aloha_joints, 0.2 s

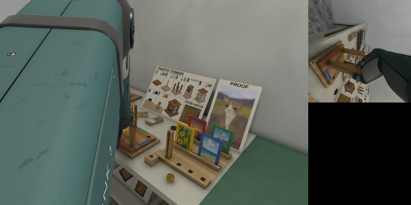R joints 76 57 82 -23 -62, 221 -746 154, -37 -70 -61, 85 -52 8, 15, tips 16 30 124, 20 60 126, 4 60 125. Torso joints 745. Base. Camera 24 -90 535, 15 -91 -39, -98 -18 5
[1.329, 0.995, 1.432, -0.404, -1.074, 0.15, 0.016, 0.030, 0.124, 0.020, 0.060, 0.126, 0.004, 0.060, 0.125, 0.745, 0.000, 0.000, 0.000]

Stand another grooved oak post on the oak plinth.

[1.330, 1.004, 1.384, -0.320, -1.068, 0.00, 0.017, 0.050, 0.118, 0.020, 0.046, 0.121, 0.004, 0.055, 0.123, 0.745, 0.000, 0.000, 0.000]
